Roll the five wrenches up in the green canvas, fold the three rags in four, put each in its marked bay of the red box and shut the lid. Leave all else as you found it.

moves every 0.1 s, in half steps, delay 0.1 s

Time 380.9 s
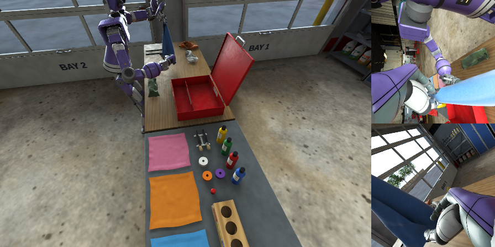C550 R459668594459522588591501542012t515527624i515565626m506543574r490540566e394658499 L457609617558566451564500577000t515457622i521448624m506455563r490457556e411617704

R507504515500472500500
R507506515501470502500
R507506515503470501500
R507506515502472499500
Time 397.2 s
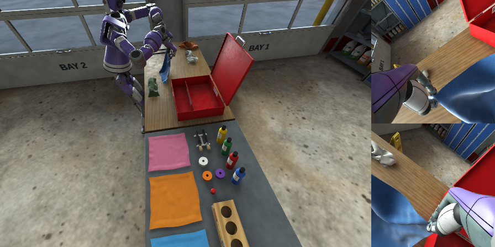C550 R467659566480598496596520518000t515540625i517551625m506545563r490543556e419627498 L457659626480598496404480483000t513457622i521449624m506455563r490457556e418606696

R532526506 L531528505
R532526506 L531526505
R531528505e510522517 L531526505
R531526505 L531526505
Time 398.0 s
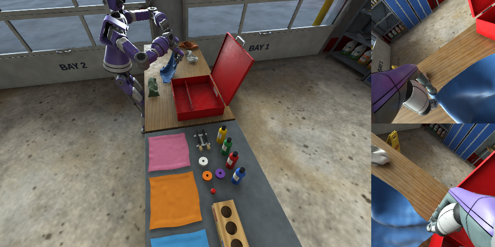C550 R482671568482598496597519518000t515540625i517551625m506545563r490543556e423634505 L471671628481598497403481483000t513457622i521449624m506455563r490457556e420613693

R534524505 L534524505
R532526506500500496500 L534526505501500497500
R532526506 L532526506501498497500
R532526506501500497500 L532526506500500496500
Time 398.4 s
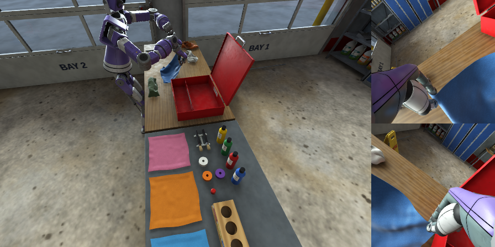C550 R489677570484599497597517518000t515540625i517551625m506545563r490543556e426637508 L478677630483598497403483483000t513457622i521449624m506455563r490457556e421616691

R534524505501500495500 L534524505500500496500
R535520504501500495500 L534520505501500495500
R535516504501500495500 L536516506501500495500
R537514508500500493500 L536516506500500493500
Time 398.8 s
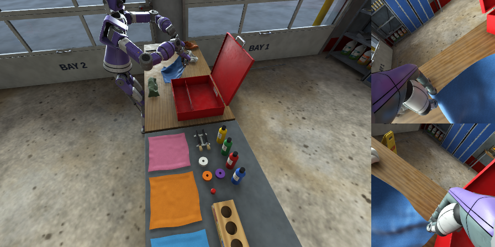C550 R497682571486599497597514518000t515540625i517551625m506545563r490543556e428640512 L486682631486599497403486482000t513457622i521449624m506455563r490457556e422619688

R536514506500500493500 L536514506500500493500
R521508504 L521508504501500495500
R505502501 L505502501
R500498500501500497500
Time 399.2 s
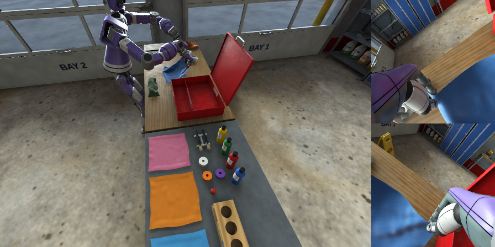C550 R503684572490599498598511518000t515540625i517550625m506545563r490543556e430641516 L492684632490599498402490483000t513457622i521449624m506455563r490457556e423621686

hold
hold
R486502499 L487500498e499492505
R472502496 L472500496
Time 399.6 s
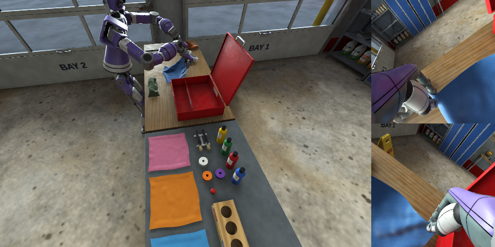C550 R503684572491600498598509518000t515540625i517550625m506545563r490543556e430641516 L491684632490599498402490482000t513457622i521449624m506455563r490457556e423621686

R465502493 L465500493
R464502494502502499500 L465502493501500497500
R466502495 L468502494
R466502495 L469500495
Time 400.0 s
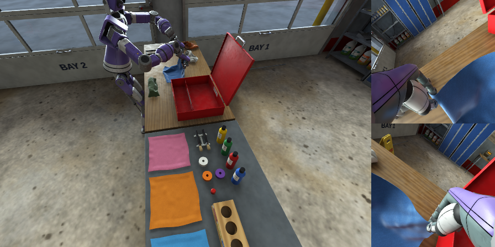C550 R495684571492600499598508518000t515540625i517550625m506545563r490543556e426642511 L484684631492600498402492482000t513457622i521449624m506455563r490457556e421620689

R465502493500500500500 L466502495500500500500
R466502495 L466502495
R468506494499500498500 L465506493500500500500
R468510494e480492479 L466510495501500497500e495502508
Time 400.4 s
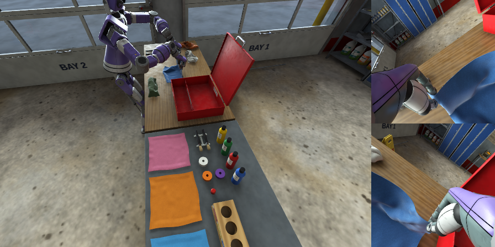C550 R487685570492600499598508518000t515540625i517550625m506545563r490543556e421641507 L477685630492600498402492482000t513457622i521449624m506455563r490457556e420621692

R466514495502500499500 L466514495e497502507
R466512495 L468512494501500497500
R466514495501500497500 L466514495
R466512495 L466512495
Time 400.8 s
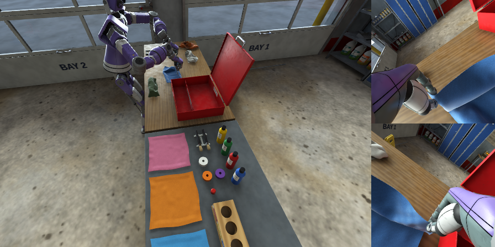C550 R480687568494600499598506518000t515540625i517550625m506545563r490543556e417641502 L469688628494600499402494482000t513457622i521449624m506455563r490457556e419622693

R465520493 L466520495500500500500
R466526495 L466526495
R466528495 L468528494
R469526495 L469526495
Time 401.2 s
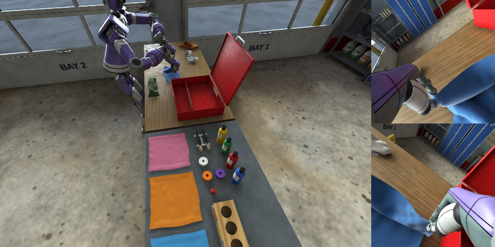C550 R473692567495600499598505518000t515540625i517550625m506545563r490543556e412641498 L462692627495600499402495482000t513457622i521449624m506455563r490457556e417626694

R482516497 L481516495
L495506499
hold
hold
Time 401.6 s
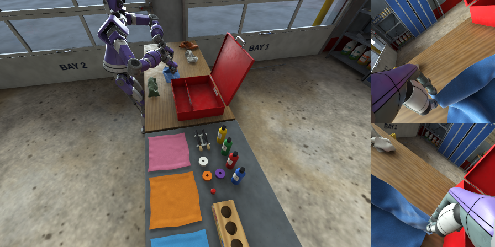C550 R469695566495600499598505518000t515540625i517550625m506545563r490543556e409641496 L459695626495600499402495482000t513457622i521449624m506455563r490457556e417629694

R500500500
R510494501 L511494503
R534482503499500503500 L535482507501500502500e506478499
R552472506 L551472511499500503500e510470497
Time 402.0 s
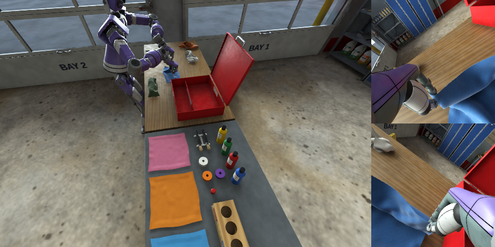C550 R471694566494600499598506518000t515540625i517550625m506545563r490543556e410641497 L460694627494600499402494482000t513457622i521449624m506455563r490457556e417628694

R559470509499500503500 L558468512499500503500e507472496
R556472508498500504500 L554470512500500504500e508480493
R558468507499500503500 L557466513499500503500e509478492
R555476506499500505500 L554476512499500505500e510484489
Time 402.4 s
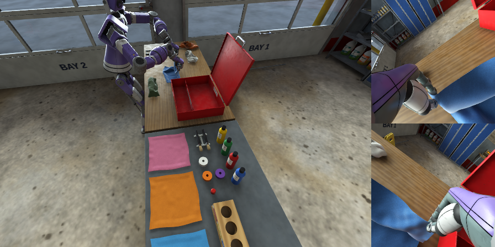C550 R484687568491600498598509518000t515540625i517550625m506545563r490543556e418641503 L473687630491600499402491482000t513457622i521449624m506455563r490457556e419622693

R556482508499500505500 L556482511499500505500e511486484
R555490509500500507500 L555490509497500507500
R552494508498502508500 L552492508498500508500
R552492508497502507500 L552492508500500507500
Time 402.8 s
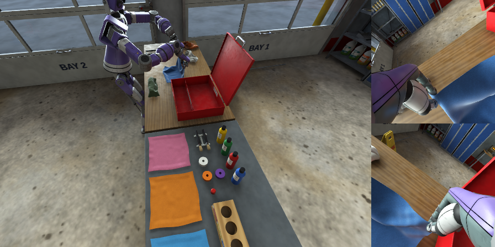C550 R494684570486599498597514518000t515540625i517551625m506545563r490543556e426641511 L483684632487599497402486482000t513457622i521449624m506455563r490457556e421620689

R552492508498500508500 L554492507500500507500
R546496507 L546498507499500505500
R535506507499500503500 L535506507498500504500
R525512503499500503500 L525512506499500503500
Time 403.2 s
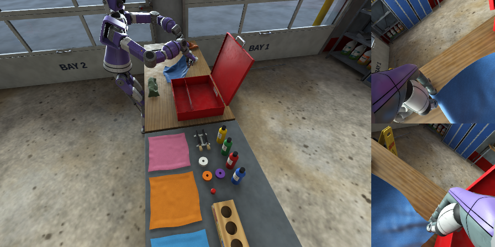C550 R506683572480598497597520517000t515540625i517551625m506545563r490543556e433639521 L495683634480598496404480483000t513457622i521449624m506455563r490457556e425619683

R523514503499500503500 L521514504501500502500
R524514504499500503500 L523514503499500503500
R522514505 L524514504499500503500
R523514503498500501500 L524514504499500503500
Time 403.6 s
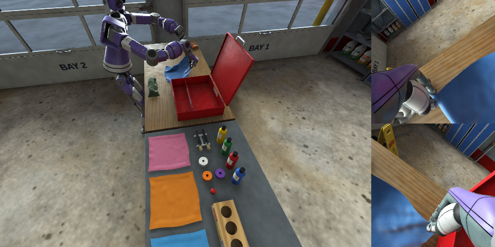C550 R511686573477597496596523517000t515540625i517551625m506545563r490543556e437639527 L500686635478597496404477483000t513457622i521449624m506455563r490457556e426621678

R523514503499500503500 L523514503
R521512504 L523514503501500502500
R520512502 L521512504
R520512502 L520512502
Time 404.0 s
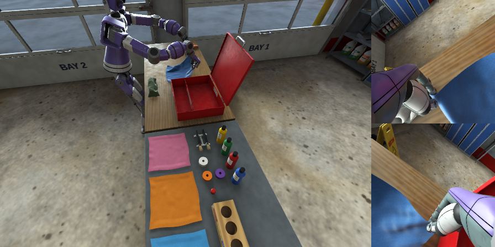C550 R516689574476597496595525517000t515540625i517551625m506545563r490543556e439638533 L505689636475597496405475483000t513457622i521449624m506455563r490457556e428623671

R519510505 L518512503
R519510505 L519512505
R521512504 L521510504
R520512502 L520510502
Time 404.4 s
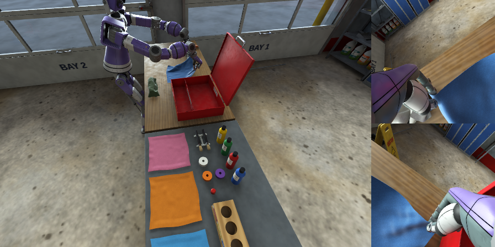C550 R520692574476597496595525517000t515540625i517551625m506545563r490543556e441638538 L509692637475597496405475483000t513457622i521449624m506455563r490457556e429625664

R518510503 L520512502
L510506501501500497500
R490492499500500496500 L489492497501500495500
R474482495499500491500 L473480498502498492500e495482580
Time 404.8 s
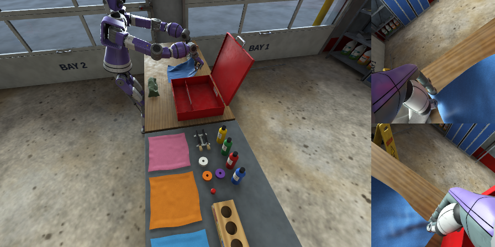C550 R523693575476597496596524517000t515540625i517551625m506545563r490543556e443637544 L512693636477597496404476483000t513457622i521449624m506455563r490457556e430626657

R464478494501500490500e477510435 L465478496502498492500
R464478494502500492500e478504441 L464478494500500493500
R465478493503500493500 L465478493500500493500
R464482494501500495500 L462482495500500493500
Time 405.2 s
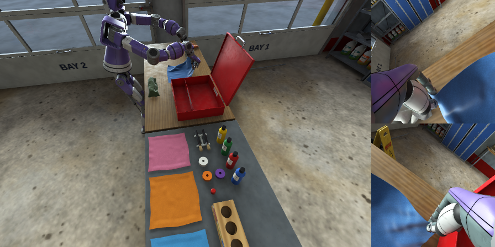C550 R516688574484599496597517517000t515540625i517551625m506545563r490543556e438639531 L505688635483599497403483482000t513457622i521449624m506455563r490457556e428622673

R461488493501500495500 L459486494500500493500
R455498492501500495500 L456496494501500495500
R454500493501500495500 L455500492500500496500
R455500492501500495500 L455500492500500496500
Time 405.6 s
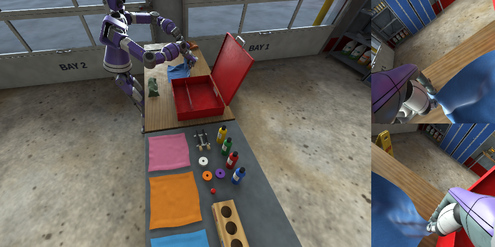C550 R507686572489599497598511517000t515540625i517550625m506545563r490543556e432641520 L496686634489599498402489482000t513457622i521449624m506455563r490457556e424621682

R454500493501500495500 L454502493501500495500
R456502494 L456502494e489494521
R461508493501500497500 L461506493501502497500e493496516
R465512493 L466510495
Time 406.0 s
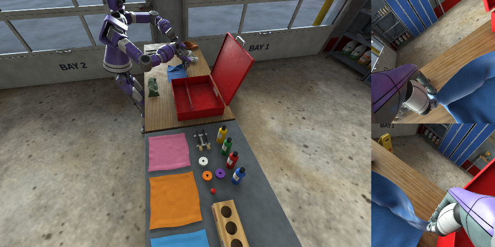C550 R497686570493600498598507517000t515540625i517550625m506545563r490543556e426642512 L486686632493600499402493482000t513457622i521449624m506455563r490457556e422620688

R466514495502500499500 L466516495502500499500
R469510495501500497500 L468512494501500497500
R468514494 L466514495
R466516495500500500500 L466516495500500500500
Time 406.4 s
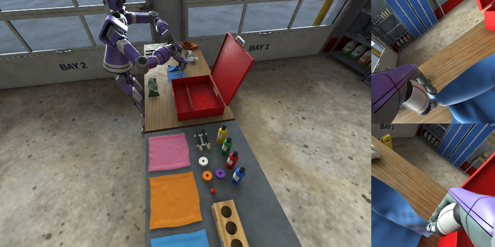C550 R490689569495600499598505518000t515540625i517550625m506545563r490543556e421643507 L479689631495600499402495483000t513457622i521449624m506455563r490457556e420622691

R466522495 L466522495
R466528495 L466528495
R466530495 L466530495e497512502
R472524496 L474524495
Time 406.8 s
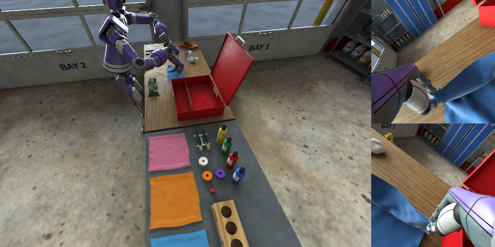C550 R482695568495600499598505517000t515540625i517550625m506545563r490543556e416644503 L471695630495600499402495482000t513457622i521449624m506455563r490457556e418625693

R485514498 L485512498
hold
R500500500
L500502500
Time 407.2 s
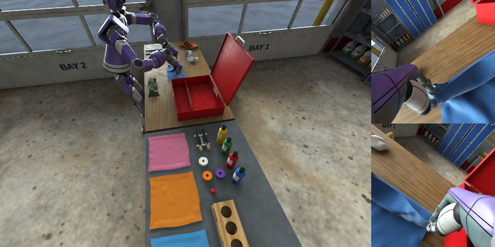C550 R479697567495600499598505517000t515540625i517550625m506545563r490543556e414644501 L468697629495600499402495483000t513457622i521449624m506455563r490457556e418626693

R500500500502500499500 L499502498
R492506498501500495500 L490506499501500495500
R479510496501500490500 L480510498503500489500
R474512495502500487500 L476514498502500487500
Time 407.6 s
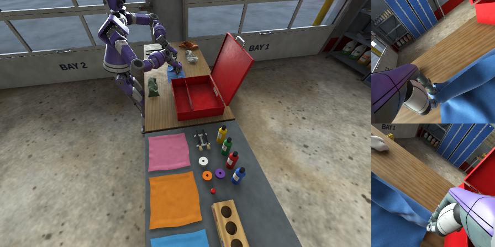C550 R478698567497600499598503518000t515540625i517550625m506545563r490543556e413644501 L467698629497600500402498483000t513457622i521449624m506455563r490457556e418627693

R472512496503500486500 L475514497502500487500
R475514497503500486500e475494482 L476514498502500487500
R475514497502500487500 L476512498502500487500
R475512497502500487500 L476514498503498486500
